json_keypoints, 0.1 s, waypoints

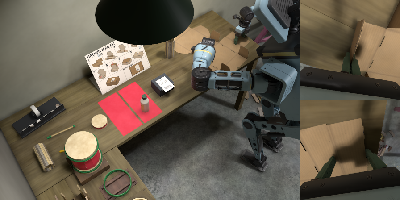R 505 -208 13, 1 3 -100, 1 -100 -3, 85. L 506 186 40, 1 -1 -100, 0 -100 1, 2. Base. Camera -199 1354 1531, 42 -41 -81, -73 -69 -3
{"right": {"points": [503.9, -211.5, 133.4, 504.3, -155.6, 14.9, 505.3, -260.6, 11.9]}, "left": {"points": [504.9, 187.0, 159.6, 505.6, 175.0, 39.7, 505.6, 196.7, 39.5]}, "base": [0.0, 0.0, 0.000]}

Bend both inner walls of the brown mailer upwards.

{"right": {"points": [504.4, -207.7, 133.2, 503.6, -148.6, 16.4, 503.6, -253.3, 10.5]}, "left": {"points": [503.3, 185.7, 153.0, 504.3, 174.6, 33.1, 504.2, 194.6, 32.9]}, "base": [-0.1, 0.1, 0.000]}
